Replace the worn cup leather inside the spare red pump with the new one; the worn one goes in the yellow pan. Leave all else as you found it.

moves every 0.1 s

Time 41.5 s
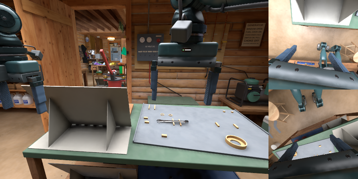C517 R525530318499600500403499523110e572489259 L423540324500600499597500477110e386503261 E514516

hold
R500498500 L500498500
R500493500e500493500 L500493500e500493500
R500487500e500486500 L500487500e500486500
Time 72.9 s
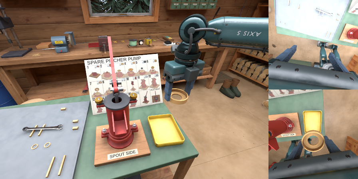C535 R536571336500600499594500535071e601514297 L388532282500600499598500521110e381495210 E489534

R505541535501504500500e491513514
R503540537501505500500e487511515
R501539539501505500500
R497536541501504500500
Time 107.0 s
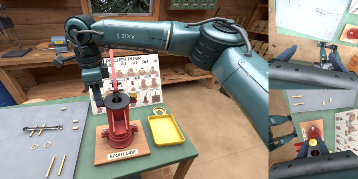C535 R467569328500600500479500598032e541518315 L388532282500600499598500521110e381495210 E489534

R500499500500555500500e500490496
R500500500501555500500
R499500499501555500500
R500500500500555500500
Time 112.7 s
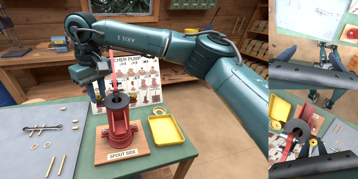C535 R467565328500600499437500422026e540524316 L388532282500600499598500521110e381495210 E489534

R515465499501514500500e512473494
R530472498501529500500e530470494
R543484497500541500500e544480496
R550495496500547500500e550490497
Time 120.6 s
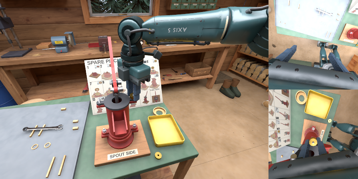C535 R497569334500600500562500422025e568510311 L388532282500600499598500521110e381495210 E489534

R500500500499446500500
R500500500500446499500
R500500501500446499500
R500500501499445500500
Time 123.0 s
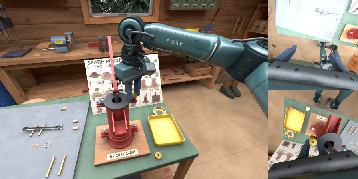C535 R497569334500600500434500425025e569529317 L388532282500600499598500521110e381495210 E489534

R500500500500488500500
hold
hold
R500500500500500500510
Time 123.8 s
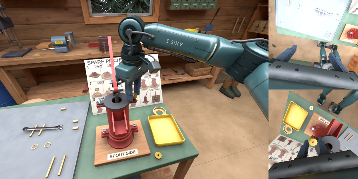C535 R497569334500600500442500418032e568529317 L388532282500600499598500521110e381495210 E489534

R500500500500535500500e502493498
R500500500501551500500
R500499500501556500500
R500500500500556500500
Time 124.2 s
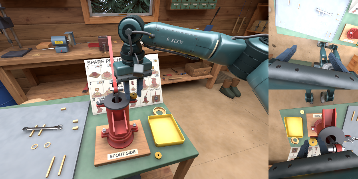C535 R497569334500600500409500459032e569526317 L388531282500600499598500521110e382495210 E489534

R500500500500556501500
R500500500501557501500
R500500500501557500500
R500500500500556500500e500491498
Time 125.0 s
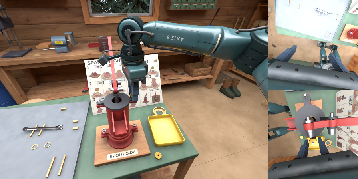C535 R497569334501600500479500598032e569522315 L388532282500600499598500521110e381495210 E489534

R500500500501556501500e501491497
R500500500500557500500
R500499500500557500500
R500500500501557500500
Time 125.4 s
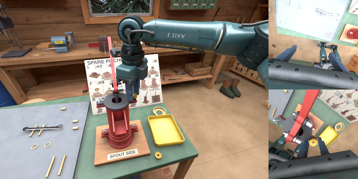C535 R497569335500600500558500581032e569518314 L388532282500600499598500521110e381495210 E489534

R500500500501557500500
R500500500501556500500e499489496
R500500500501556500500
R500500500501557500500
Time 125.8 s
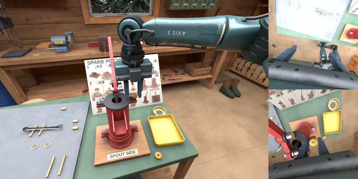C535 R497569335500600500599500511032e569514313 L388532282500600499598500521110e381495210 E489534

R500500499500557501500
R500500500500556501500
R500500500501556500500
R499499500501557500500e496486494
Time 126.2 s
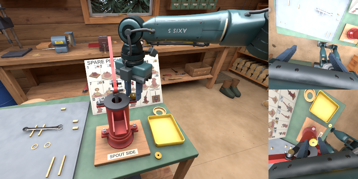C535 R497569334500600500575500434032e568511311 L388532282500600499598500521110e381495210 E489534

R499500500500557500500
R500500500500544500500
R501500500500522500500
hold
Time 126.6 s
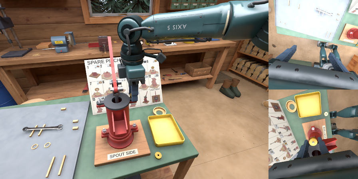C535 R497569334500600500523500403032e567507309 L388532282500600499598500521110e381495210 E489534

hold
hold
R500500500500499500489
hold
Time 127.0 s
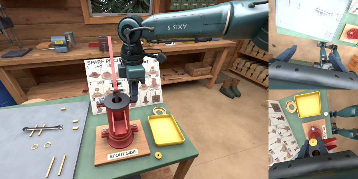C535 R497569334500600500524500403026e568507309 L388532282500600499598500521110e381495210 E489534

R500500500500500500500
hold
R500500500500488500500
R500500500500466500500
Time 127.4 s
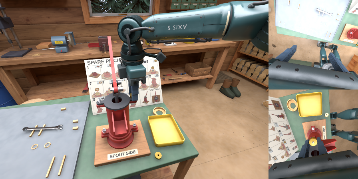C535 R497569334500600500536500407026e568507310 L388532282500600499598500521110e381495210 E489534

R500500500499449500500
R500500500499444500500
R500500500499444500500
R500500500500444500500e501507503
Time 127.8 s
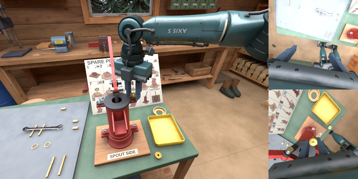C535 R497569334500600500593500462026e569512312 L388532282500600499598500521110e381495210 E489534

R500500500500444500500
R500500500500444499500
R500500501499444499500
R500500501499443500500
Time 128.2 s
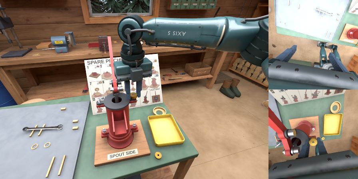C535 R497569334500600500590500543026e569515313 L388532282500600499598500521110e381495210 E489534

R500500501499443500500
R499500500500444500500
R499500500500444500500e500506502
R499500500499443500500
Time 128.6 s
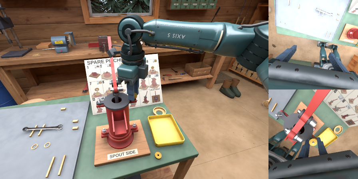C535 R497569334500600500529500596026e569519315 L388532282500600499598500521110e381495210 E489534

R499500500499444500500
R499500500499444500500
R499500500499443500500e500504501
R499500500499443500500
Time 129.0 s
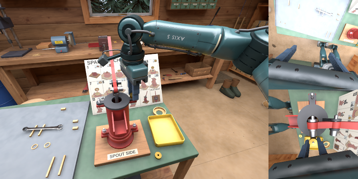C535 R497569334500600500449500586026e569522315 L388531282500600499598500521110e381495210 E489534

R499500500499444500500
R500500500499444500500
R500500500499444500500
R500500500499444500500
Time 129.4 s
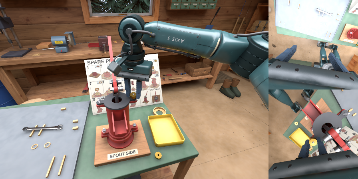C535 R497569334500600500402500521026e569525316 L388531282500600499598500521110e382495210 E489534

R500499500499443499500
R500499500499443499500e498503501
R500499500499444499500
R500500500500444500500
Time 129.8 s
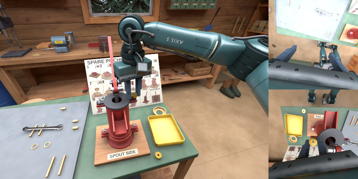C535 R497569334500600500419500441026e569527317 L388531282500600499598500521110e382495210 E489534

R500500500500456500500
R500500500500478500500
hold
hold
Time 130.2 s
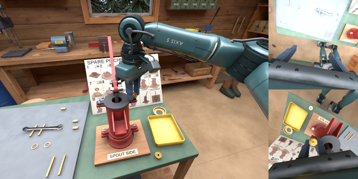C535 R497569334500600500440500420026e568529317 L388531282500600499598500521110e382495210 E489534

R500500500500500500510
R500500500500500500507
hold
hold
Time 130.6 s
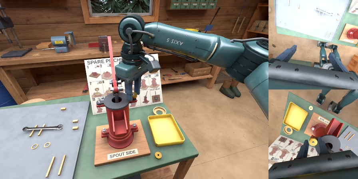C535 R497569334500600500440500420033e568529317 L388531282500600499598500521110e382495210 E489534

R500500500500504500500
R500500500500523500500
R500500500500544500500e499493499
R500500500500555500500
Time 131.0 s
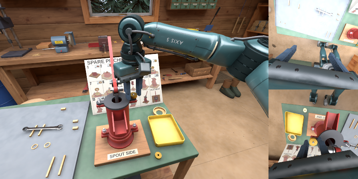C535 R497569334500600500412500453033e568528317 L388531282500600499598500521110e382495210 E489534

R500500500501557500500
R500500500501557500500
R500500500501556500500
R500500500501556501500
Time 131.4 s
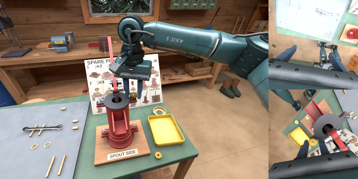C535 R497569334501600500406500533033e569525316 L388532282500600499598500521110e381495210 E489534

R500500500501557501500e503491497
R500500500500557501500
R500500500500556500500
R500500500500556500500
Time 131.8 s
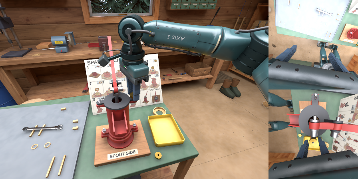C535 R497569334500600500452500588033e569522316 L388531282500600499598500521110e381495210 E489534

R500500500501557500500
R500500500501557500500
R500500500501556500500e501491497
R500500500501556500500
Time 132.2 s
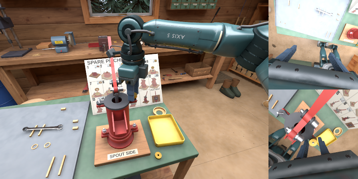C535 R497569335500600500533500594033e569520315 L388532282500600499598500521110e381495210 E489534

R500500500501557501500
R500500499501557501500
R500500500500556500500e499489496
R499500500500556500500
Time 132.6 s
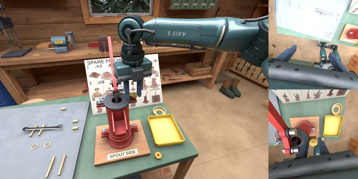C535 R497569334500600500596500529033e569516313 L388532282500600499598500521110e381495210 E489534

R500500500501557500500
R500500500501557500500
R500500500500556500500
R500500500500556500500
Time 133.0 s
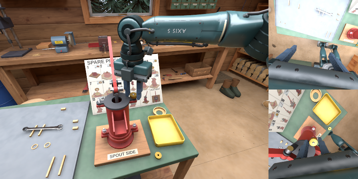C535 R497569335500600500586500449033e568512312 L388532282500600499598500521110e381495210 E489534

R500500500501557500500
R500500499501557500500e498486494
R500500499501553500500
R500500500500533500500
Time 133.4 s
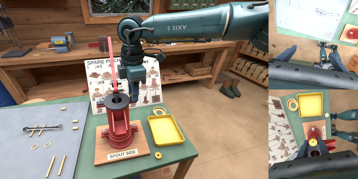C535 R497569334501600500525500403033e568507310 L388532282500600499598500521110e381495210 E489534

R500500500500512500500
hold
hold
R500500500500500500488
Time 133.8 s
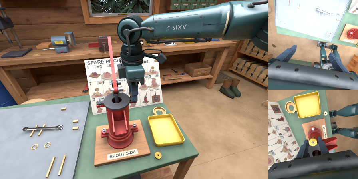C535 R497569334500600500521500402032e567507310 L388532282500600499598500521110e381495210 E489534

hold
hold
hold
R500500500500496500500
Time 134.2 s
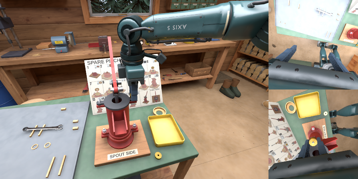C535 R497569334500600500521500402026e567507310 L388532282500600499598500521110e381495210 E489534

R500500500499476500500
R500500500499456500500
R500500500499446500500
R500500500499444500500
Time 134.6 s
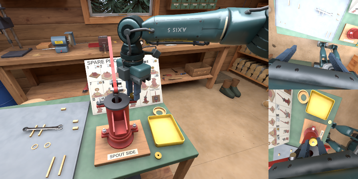C535 R497569334500600500568500426026e568510311 L388532282500600499598500521110e381495210 E489534

R500500500499443500500
R500500500499443500500
R500500501500443500500e501506502
R500500501500444500500
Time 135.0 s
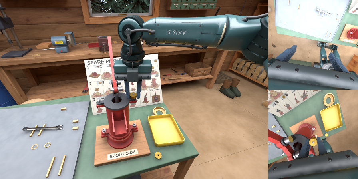C535 R497569334500600500599500512026e569514313 L388532282500600499598500521110e381495210 E489534

R500500501500444500500
R500500501499443500500
R499500501499443500500
R499500501500444500500
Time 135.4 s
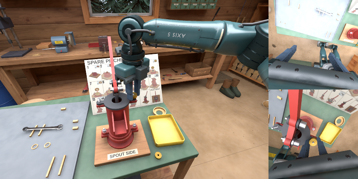C535 R497569334500600500558500581026e569518314 L388531282500600499598500521110e381495210 E489534

R499500501500444500500
R499500500500444500500e500506502
R499500500499443500500
R499500500499443500500
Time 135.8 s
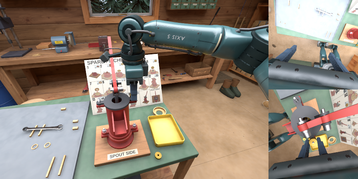C535 R497569334500600500489500599026e569521315 L388532282500600499598500521110e381495210 E489534

R499500500499443500500
R499500500499443500500e500504501
R499500500499444500500
R499500500499444500500
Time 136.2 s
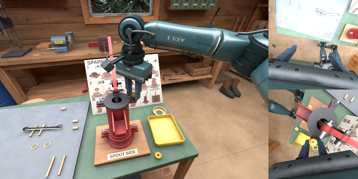C535 R497569335500600500419500559026e569524316 L388532282500600499598500521110e381495210 E489534

R499500500499443499500
R500500500499443499500
R500500500499443499500
R500500500499444500500
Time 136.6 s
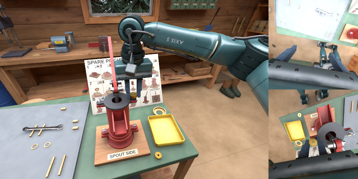C535 R497569334500600500405500469026e569527317 L388532282500600499598500521110e381495210 E489534

R500499500499444500500e498502501
R500499500500447500500
R500500500500466500500
hold
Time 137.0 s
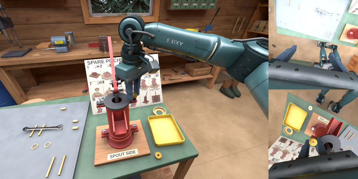C535 R497569334500600500439500421026e569529317 L388532282500600499598500521110e381495210 E489534

hold
hold
R500500500500500500510
R500500500500500500507
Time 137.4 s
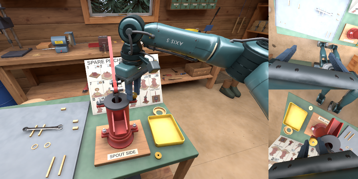C535 R497569334500600500439500420034e568529317 L388532282500600499598500521110e381495210 E489534

hold
hold
R500500500500512500500
R500500500500535500500
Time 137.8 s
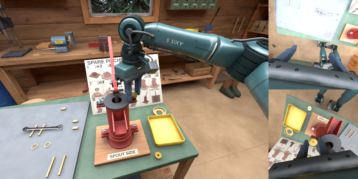C535 R497569334500600500429500429033e568529317 L388532282500600499598500521110e381495210 E489534

R500500500500551500500
R500500500501555500500
R500499500501556500500e501492498
R500499500501557500500
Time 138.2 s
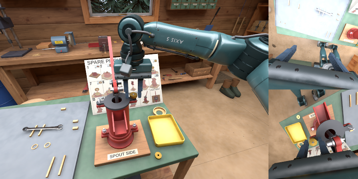C535 R497569335500600500400500503033e569526317 L388532282500600499598500521110e381495210 E489534

R500500500500557500500
R500500500500556501500
R500500500501556501500
R500500500501556500500e502491497
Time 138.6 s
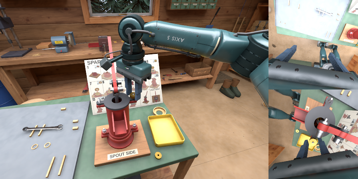C535 R497569334500600500435500576033e569524316 L388532282500600499598500521110e381495210 E489534

R500500499501556500500
R500500500501557500500
R500500500500557500500
R500500500500557501500
